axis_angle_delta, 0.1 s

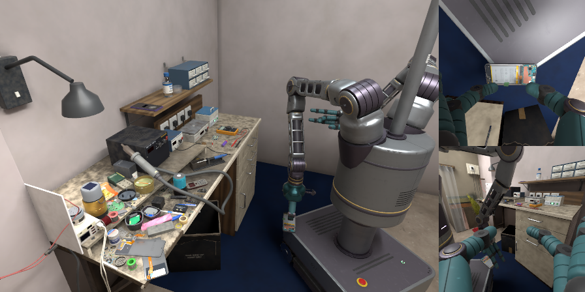R 501 -145 812, 0 100 1, 100 0 0, 74, tips 0 -53 232, 37 161 210, 0 50 235, -37 164 207. L 283 234 366, 0 0 -100, -80 60 0, 65, tips 0 48 219, 37 -162 209, 0 -46 223, -37 -158 212. Camera -701 1115 1503, 81 -34 -47, -39 -92 -1

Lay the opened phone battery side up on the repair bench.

right position: 0.0 0.0 0.0; gripper: 7.4; thumb: 0.0 0.0 0.0; index: 0.0 0.4 -0.4; middle: 0.0 0.1 0.0; ring: 0.0 0.0 -0.1
left position: 0.0 0.0 0.0; gripper: 16.4; thumb: 0.0 5.8 1.5; index: 0.0 3.6 2.3; middle: 0.0 -5.8 1.4; ring: 0.0 2.9 1.8
